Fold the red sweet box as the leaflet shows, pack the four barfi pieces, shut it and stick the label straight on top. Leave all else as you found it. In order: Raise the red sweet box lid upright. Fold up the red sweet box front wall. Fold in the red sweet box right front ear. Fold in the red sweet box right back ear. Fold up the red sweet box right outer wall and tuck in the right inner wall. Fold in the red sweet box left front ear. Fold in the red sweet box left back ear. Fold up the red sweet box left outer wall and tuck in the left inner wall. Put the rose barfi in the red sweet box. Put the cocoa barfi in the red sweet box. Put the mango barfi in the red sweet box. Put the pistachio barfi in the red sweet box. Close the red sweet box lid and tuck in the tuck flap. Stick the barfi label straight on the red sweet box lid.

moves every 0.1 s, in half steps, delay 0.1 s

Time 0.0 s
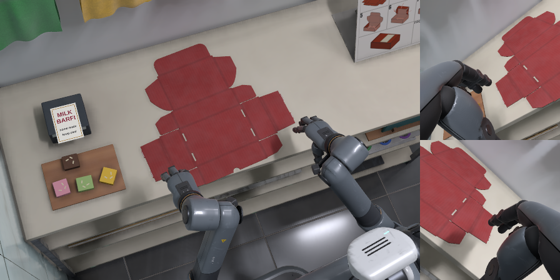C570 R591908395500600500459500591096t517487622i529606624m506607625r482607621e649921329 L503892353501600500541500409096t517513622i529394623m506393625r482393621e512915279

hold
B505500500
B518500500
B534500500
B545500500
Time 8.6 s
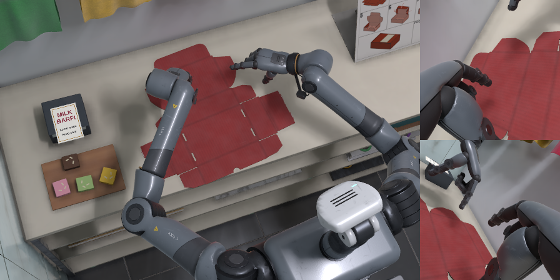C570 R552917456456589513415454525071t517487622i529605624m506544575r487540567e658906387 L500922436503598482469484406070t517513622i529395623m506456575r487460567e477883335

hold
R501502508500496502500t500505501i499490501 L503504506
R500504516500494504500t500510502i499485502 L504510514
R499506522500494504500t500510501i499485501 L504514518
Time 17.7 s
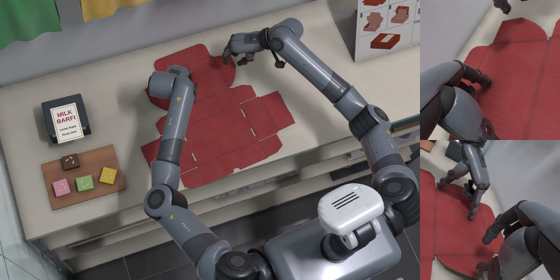C570 R541929472479598496403480514015t517525623i525568625m506544575r487540567e630890405 L502944451505599490469492405071t517513622i529394624m506456575r487460567e490888345

R527500521484516500500t500483500i501516500 L504504502
R524498517482516500500t500482500i502517500 L504494502
R522498514482516500500t500482500i502518500 L502484500
R523498511484516500500t500483500i501515501 L503476494
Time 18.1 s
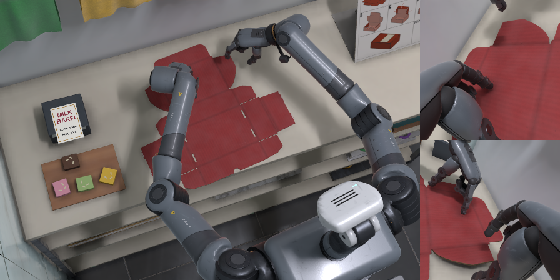C570 R546929475477597487406481527040t517508623i527585625m506544575r487540567e632890405 L502943452504599486469488406066t517513622i528404626m506456575r487460567e491886348

R522498512484516502500t500485498i501513499 L519470474496494500500i501493499
R523502511482516502500i501509498 L536470447498488500500i501487497e453518447
R525504511482516500500 L540482427500484500500i501487497e448526432
R523508509484516500500 L535496417500484500500
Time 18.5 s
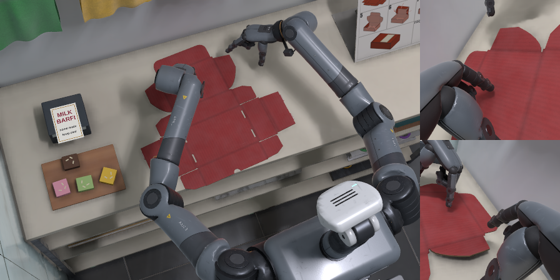C570 R550929477475594479409484539066t517490623i529602625m506544575r487540567e633889405 L505938448504599483472485405065t517513622i528405627m506456575r487460567e486887343

R519514506484516500500 L530502414498484500500
R517520504484516500500 L526502414498484498500
R514522502484516500500 L524502415498484498500
R512522501484518502500 L524502415498486500500
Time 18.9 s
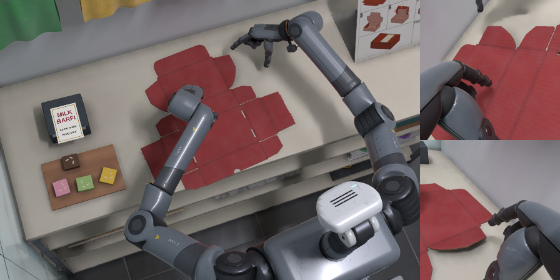C570 R555931479471590469416491553071t517488622i529606623m506544575r487540567e634889405 L513936428506599484485485402070t517513622i529395624m506456575r487460567e477893327

R510524497484518502500 L524500415500486500500
R507524493484516500500 L524502413500484498500
R503524492482516500500 L524502415498484498500
R501524490482516500500 L526504416498484500500
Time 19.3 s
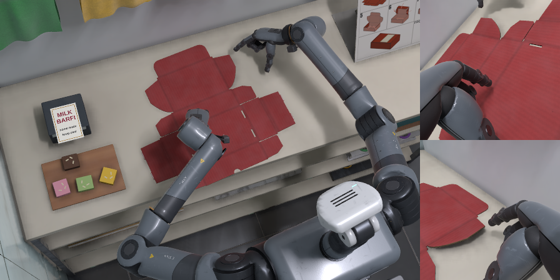C570 R557936478466586462423498564071t517488621i529606623m506544575r487540567e635892404 L518936409508599486497486401070t517513622i529395624m506456575r487460567e474898311

R501522490484516502500 L527516420498484500500
R499520490486514502500 L526526430498486500500
R499514494492510499500 L517520458498492500500
hold
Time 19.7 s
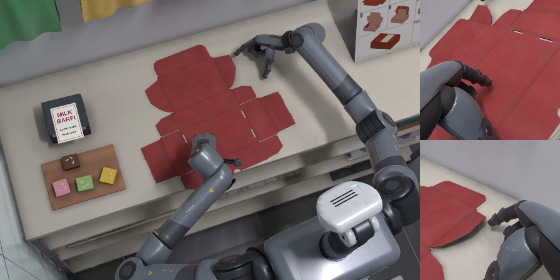C570 R557941476460580456431506572071t517488621i529606623m506544575r487540567e636895402 L523939392509599486509485402070t517513622i529395624m506456575r487460567e473901298

R500502500500500500500 L500502500
hold
hold
hold
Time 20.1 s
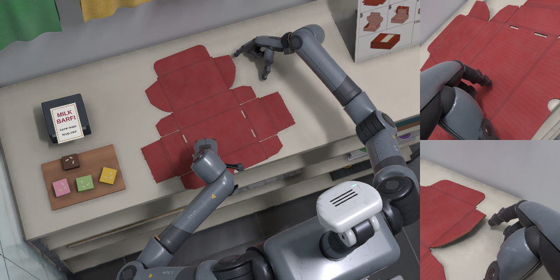C570 R557942476460580455432507573071t517488621i529606623m506544575r487540567e636895402 L524940390510598486510485402070t517513622i529395624m506456575r487460567e474901297

R494508487498500500500 L502510496
R489516475 L501522492
R483516478 L503530490
R480510486500498500500 L503530488
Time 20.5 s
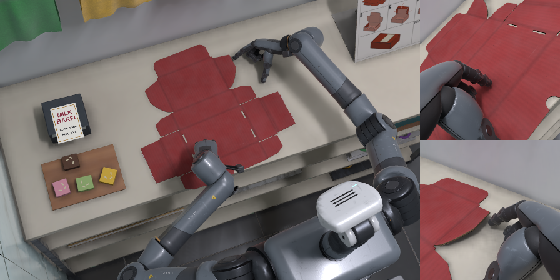C570 R556944473460579455432507573071t517488621i529606623m506544575r487540567e637897400 L524942390510598486510485402070t517513622i529395624m506456575r487460567e474902296

R477508493500492500500 L502540484
R475506497500488500500 L502548486494500499500
R475504497500486500500 L501546490
R475504493498486500500 Li499507503
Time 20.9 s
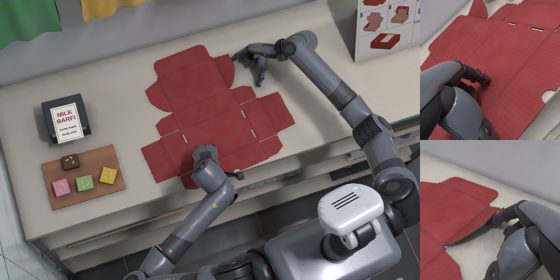C570 R551944470462580453429507570071t517488621i529606623m506544575r487540567e633897401 L524944388510599492511491401073t517513622i530389621m506456575r487460567e475903291

R482502488498482498500i500499500 Li499510504
R493502479498480496500 Li499511504
R496500468496486496500e514502500 Li499512504
R498500464495492495500 Li499512504
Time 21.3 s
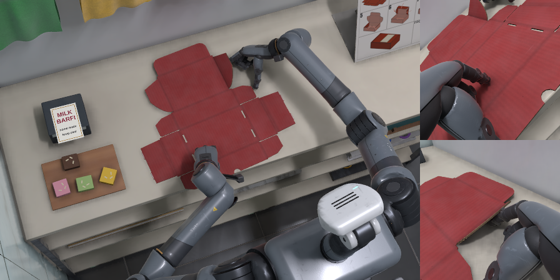C570 R549944467467579449422508562070t517488621i529605623m506544575r487540567e629895402 L524944388510599494511493401073t517513622i530389621m506456575r487460567e475903289

R499498472495492493500i500499500 Li499513505
R500494482493490493500i500497501 Li498515505
R501486488i499496501
R501476490i499495502 Li498515505
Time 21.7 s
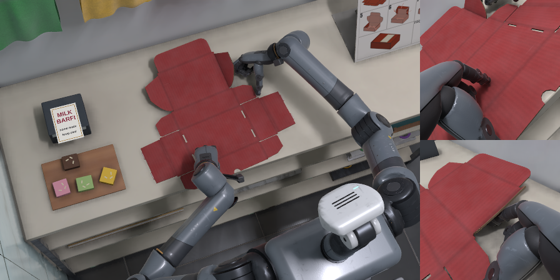C570 R549943460474579444419513556070t517488621i529604623m506544575r487540567e633895402 L525944388510599495511494401073t517513622i529390622m506456575r487460567e475903290

R505466487i499494502 L501540488
R506460485i499494502 Li498514504
R506456483i499494501
R508454479i499495501 Li498516505
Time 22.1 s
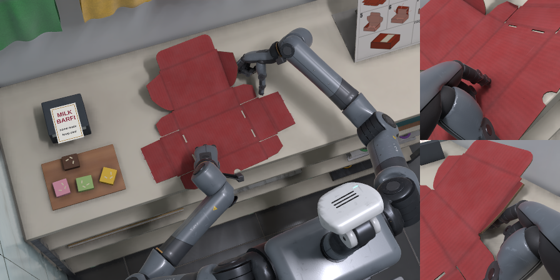C570 R551936456476578443418515555067t517488621i528599625m506544575r487540567e638896401 L525944389510599495511494401072t517513622i529392623m506456575r487460567e475903290

R511452475
R513456470500498500500 Li498518505
R512460468502492498500
R512464464505486495500 Li498517505
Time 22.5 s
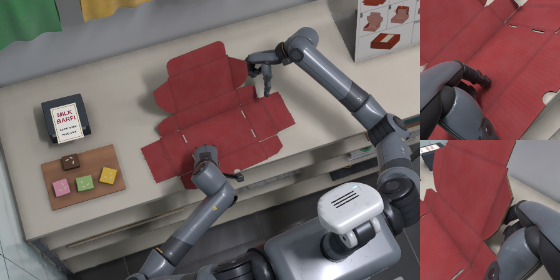C570 R554926450477579443418515555065t517488621i528595626m506544575r487540567e645896400 L525944389510599495511494401071t517513622i529393623m506456575r487460567e475903290

R511474456513482490500
R512488450519478488500 Li498517504
R514502450521476487500
R512512450523474487500i500501500
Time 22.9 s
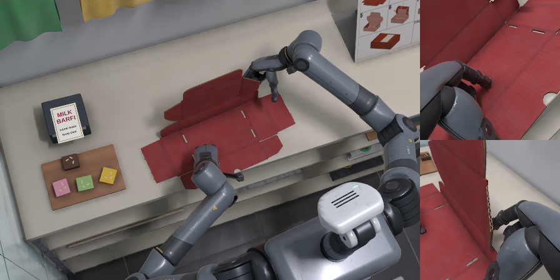C570 R557921441489585449413516547065t517488621i528594626m506544575r487540567e652894399 L525944389510599495511494401071t517513622i529393623m506456575r487460567e475903290

R509522455523476487500i500502499 Li498520505
R509526461523480487500
R512528466525480487500i500501500 Li498522506
R513528470525480489500
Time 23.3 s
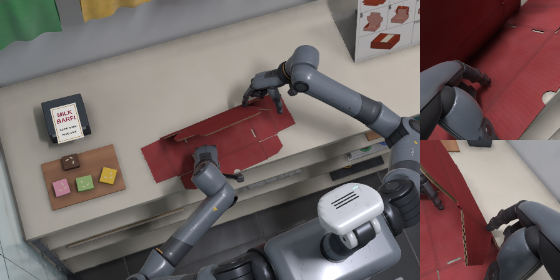C570 R560924431504593465408517535065t517488621i528595626m506544575r487540567e657894397 L525944388510599495511494401072t517513622i529391622m506456575r487460567e475903289

R510526479523482491500 Li498523506
R506524485517484492500i500499500 Li498523506
R505518491500496496500
R502516496480508502500 Li498523505
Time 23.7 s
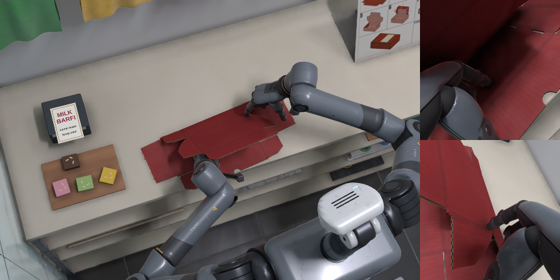C570 R563927427513598483405517526067t517488621i528598625m506544575r487540567e660894396 L525944389510599495511494401072t517513622i529393623m506456575r487460567e475903290

R492500515470514506500
R484482534470516506500i499495501 Li498523505
R479470557473520507500 Li497524505
R476472569473522509500i500497501
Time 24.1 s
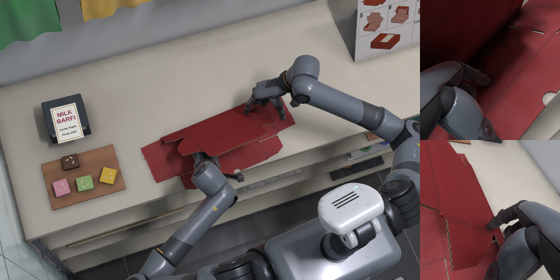C570 R562926429506594467407517532066t517488621i528596626m506544575r487540567e658895396 L525944389510599495511494401072t517513622i529393623m506456575r487460567e475903290

R477486577475520511500 Li497525505
R477502579477518513500
R487522578482518514500i500503500 Li497526505
R498536569488518516500i501509498
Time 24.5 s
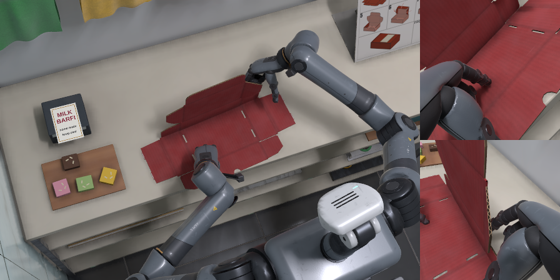C570 R557922443492586449411517543065t517488621i528594626m506544575r487540567e649893401 L525944389510599495511494401071t517513622i529393623m506456575r487460567e475903290

R503530542493512511500i501510497
R502512516
Li497526505
hold
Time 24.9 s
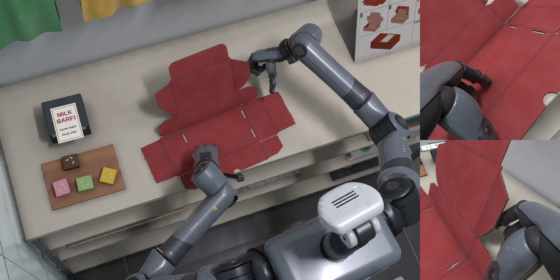C570 R557926452481581445414513549068t517488621i528601625m506544575r487540567e645894401 L525944389510599495511494401071t517513622i529394623m506456575r487460567e475903290

hold
Li497527505
R498502504
R498500502
Li497528505
hold
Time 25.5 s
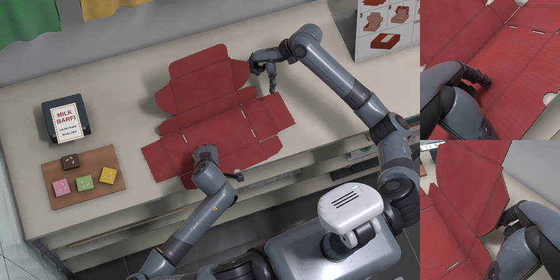C570 R557926452481582445414513549068t517488621i528601625m506544575r487540567e645894401 L525944389510599495511494401071t517513622i529393623m506456575r487460567e475903290

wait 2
Li497529505
R507504511504504500500t500513502i500497500
R525508525512508499500t500519502i499491500
R542510535516510498500t500518501i499491499e537496492 L501534490
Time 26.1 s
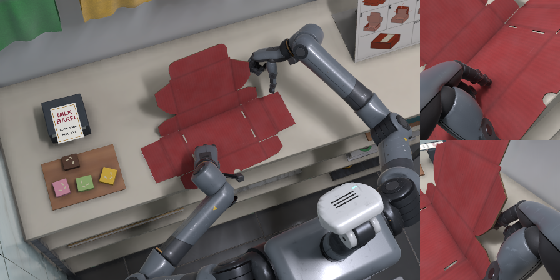C570 R557926453480582447415512550065t517490622i528599626m506544575r487540567e646894401 L525944389510599495511494401071t517513622i529394623m506456575r487460567e475903290

R549510539516510498500t500514500 L499522494i497530505
R543508507518512496500t500513500i499494499 L498510498e492492531
R530504450521516491500t500515500i499490500 L498498500
R517500409525516489500t500513500i499487500 L498490498i498519503
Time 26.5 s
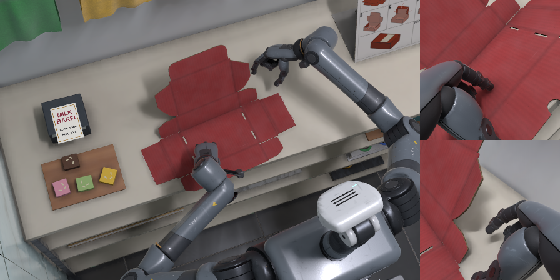C570 R568928457479590462420507560036t517513623i527588625m506544575r487540567e656895397 L525942390510599491510490401065t517513622i528406627m506456575r487460567e474902292

R508502394525516489500i499488500 L498482496i499509501
R500506395525516489500i499488500 L494478503494508501500i501493499
R490510398523514489500t501499500i500495500r500500499 L487486512496522502500i502479497
R481514404523514489500t502515497i499483496m500500497r500500497 L482494520498532502500i502477496
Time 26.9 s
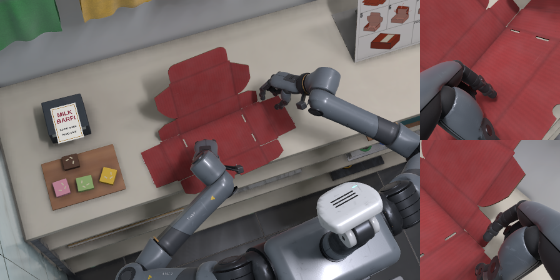C570 R569929436483597483429500570018t517524623i526572625m506544575r487540567e672898385 L524939390509599486505485401060t517513622i527416628m506456575r487460567e473900296

R471518407525516487500t500501500i500497500m500501500r500500499 L480496522500536502500i502484496
R463522410525516487500t500510498i499488497m500500499 L480496522500536502500
R458526414525516489500t499493502i501505502m500500502r500500502 L482498522500534502500i500497499
R463518422526514497500t499495501 L485500524500534502500
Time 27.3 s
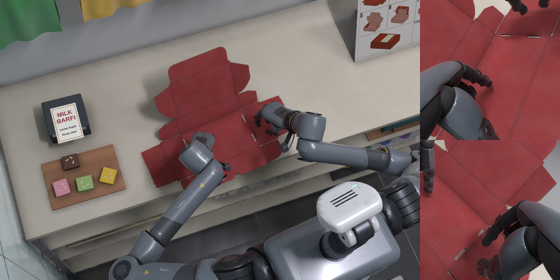C570 R563934416491600502438493578006t517531622i525562623m506544574r487540566e670907377 L520938394503599484479485403070t517513622i529396624m506456575r487460567e470895299

R476504430527506509500 L485502526502536502500
R485498437528500517500 L487502526502536502500
R485498441527500521500t500499500i500501500 L489500525500534504500
R480502446527500521500 L489500527500534504500
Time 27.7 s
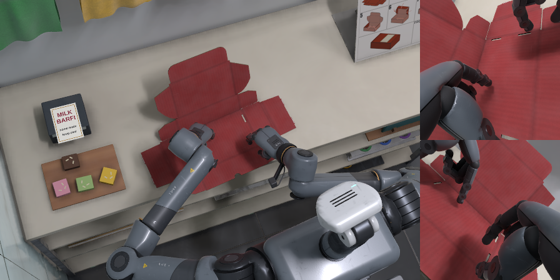C570 R558935403486597520442476578015t517525624i525568625m506544575r487540567e667915369 L517938399498599485457485411071t517513622i529395624m506456575r487460567e468891305

R472508451529500521500 L487502528500536502500
R469516461529500521500 L489504529500536502500
R468524472529498521500e495508476 L489504529502534502500
R478530480522498516500 L491504529502534502500
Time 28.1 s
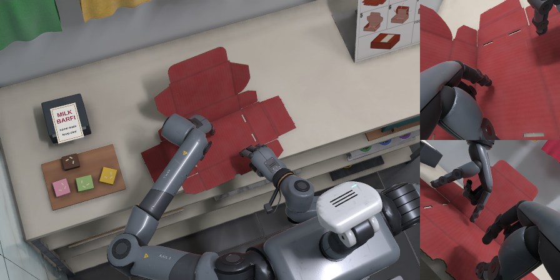C570 R551936392470586542449449569015t517524624i525568625m506544575r487540567e667919358 L514939406491599487433485428071t517513622i529395624m506456575r487460567e468889312

R491530491 L494504531500536504500
R498524498 L495510523500528504500
R500518502 L497518510
R502516502 L496526500500502500500
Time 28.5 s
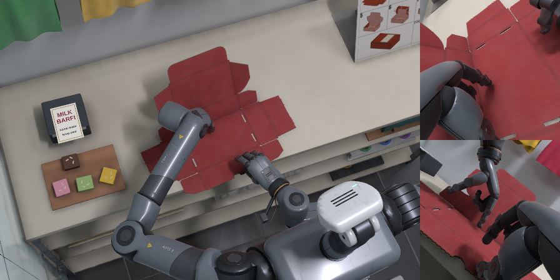C570 R548940390465581548452441565013t517526623i525568625m506544575r487540567e666920356 L512940412487599490419484443071t517513622i529395624m506456575r487460567e471887321

R500512504500500500500t500495501 L491532495
Rt500492502 L489536493
Rt500491502 L485550492
R499510506t501490502 L487554491
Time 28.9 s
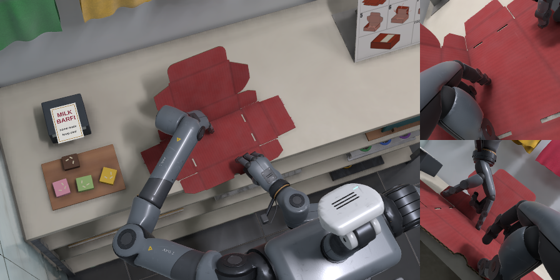C570 R548941390465580548452440564009t516530622i525568625m506544575r487540567e667919356 L512943411490599493418488444072t517513622i529391622m506456575r487460567e471889319

Rt501488502 Li499506502
Rt501487502 Li499509503
Rt501486502 Li499511504
Rt501485502 L498544498i499512505
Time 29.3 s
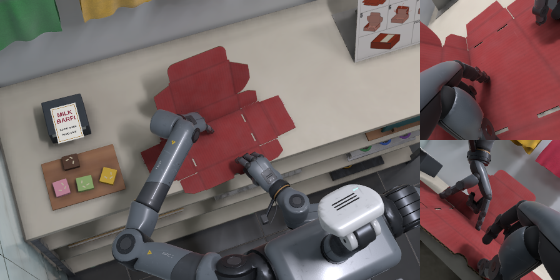C570 R548941389464580548452440564010t516530622i525568625m506544575r487540567e667919356 L511944411494600495417492444074t517513622i530388621m506456575r487460567e471890317

R499502508t501484502 L500536500i498514505
R499484508t501483502 L504522504i498515505
R499480506t501484502 L507506505i498515505
R499488506 L507494505i498514504
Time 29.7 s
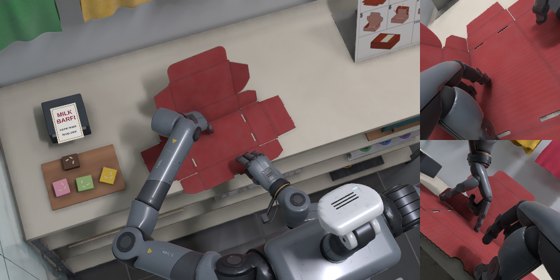C570 R548939390465580548452441565022t518518624i525568625m506544575r487540567e667919356 L512943412493600494417491444072t517513622i529393623m506456575r487460567e471890318

Rt499506500 L504484504
Rt499510499 L500476500
Rt499510499 L499478490i500498500
Rt500506499 L499492478i501492498
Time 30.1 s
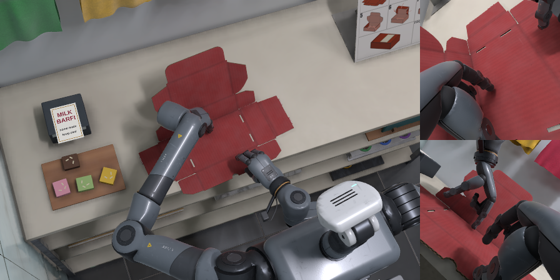C570 R548938391465581548452441565019t517520624i525568625m506544575r487540567e667920356 L512939412488599491418485444066t517513622i528405626m506456575r487460567e471888321

L501508478i501491498
L501520488
L498526496i500497499
L496532496
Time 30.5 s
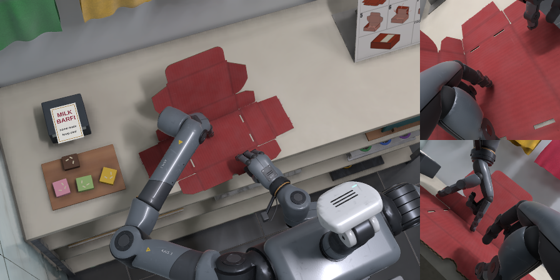C570 R548938390465581548452441565016t517524624i525568625m506544575r487540567e666920356 L512942408487599490419484444070t517513622i529397624m506456575r487460567e470888317

L491536493
L487550489i500498499
L489554491
Li500502501
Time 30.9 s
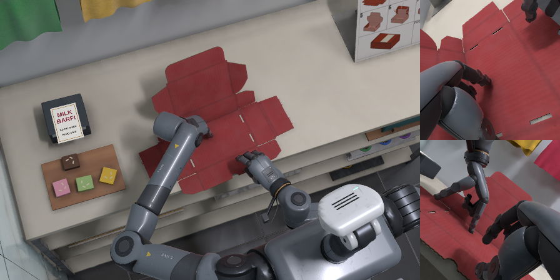C570 R548937389465580548452441564016t517524624i525568625m506544575r487540567e666919356 L511943408490599494418488444072t517513622i529392623m506456575r487460567e470889315

R499504508 Li500503501
Li499505502
hold
Li499509503
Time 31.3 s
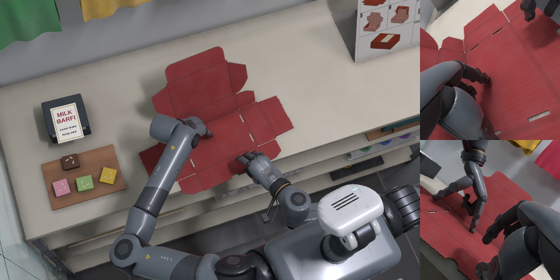C570 R548938389465580548452441564016t517524624i525568625m506544575r487540567e667919356 L510944407494600495418492444074t517513622i530389621m506456575r487460567e470890314

L502544498488500516500i499510504
R501502510 Li499511504
R499502512 Li499511504
L498544496i499511504
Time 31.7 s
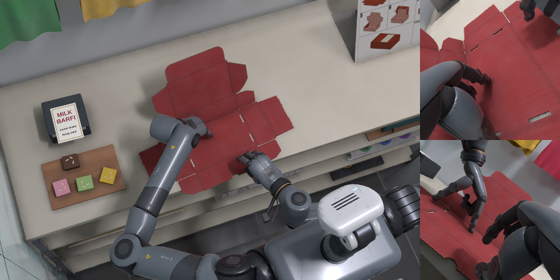C570 R549937390465580548452441564016t517524624i525568625m506544575r487540567e667919356 L511944408494600496417493444072t517513622i529391622m506456575r487460567e470890314

Li499511504
L495546495
R496504504 Li499511504
R496504496 Li499512504
R495504489
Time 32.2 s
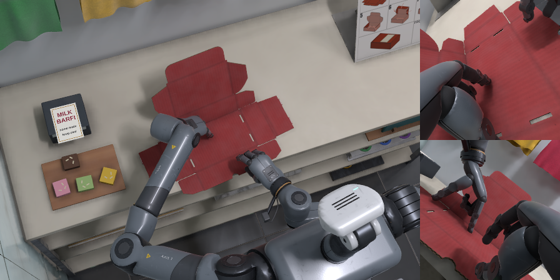C570 R549937390465580548452441564015t517524624i525568625m506544575r487540567e667919356 L511944408494600496417493444072t517513622i529393623m506456575r487460567e470890314

R494502485 Li499512504
R492504485 L493546493
R491512495e496502502
R495522505 Li499512504
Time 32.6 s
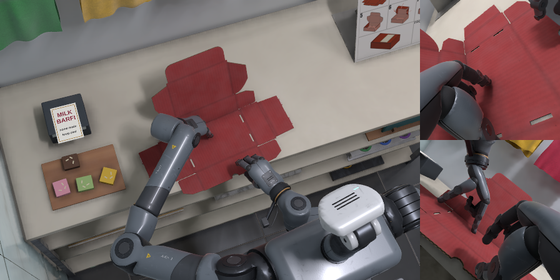C570 R548938386465580548452441565015t517524624i525568625m506544575r487540567e666920354 L511944408494600496417492444071t517513622i529394623m506456575r487460567e470890314

R495524511498498500500 Li499513504
R495522511
R497514508
L493546493
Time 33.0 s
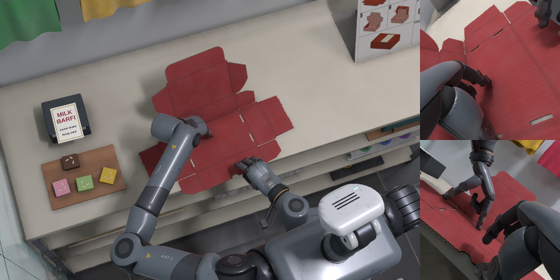C570 R547942386464581547452441564015t517524624i525568625m506544575r487540567e666920355 L511944408494600496418492444071t517513622i529394623m506456575r487460567e470890314

Li499514504
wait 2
Li498515504
hold
R495504505
Li498516504
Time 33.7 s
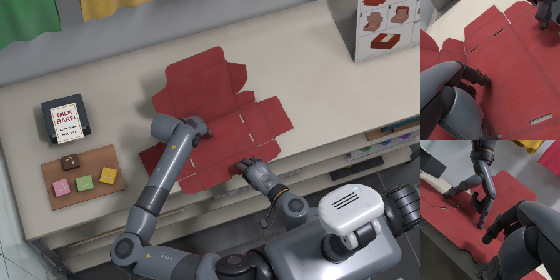C570 R547942386464581547452441564015t517524624i525568625m506544575r487540567e666920355 L511944408494600496418493444071t517513622i529393623m506456575r487460567e470890314

hold
Li498517504
hold
R497504508 Li498518504
R496506515
R494508517 Li498519505
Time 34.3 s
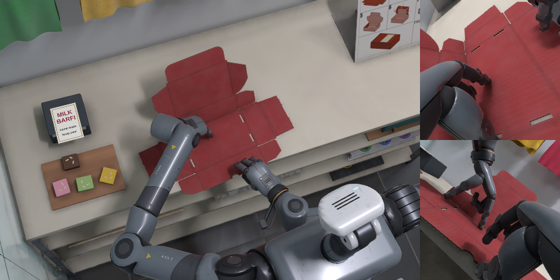C570 R547942386464581547452441564015t517524624i525568625m506544575r487540567e665920355 L511944408494600496418493444072t517513622i529393623m506456575r487460567e470890314

R492506515
R492504515
R494504517 Li498519505
R494506517t499504500 L493546491
